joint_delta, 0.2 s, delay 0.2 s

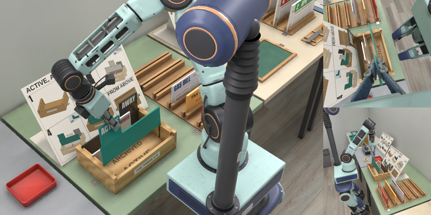R joints -164 -38 -109 115 -46 84 -15, 345 147 215, -6 -42 -90, -100 -2 7, 4. Torso joints 384. Base. Camera -480 765 1237, 52 -52 -68, -71 -70 0

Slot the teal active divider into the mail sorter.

R501484504499486505509496 T501 B500500500
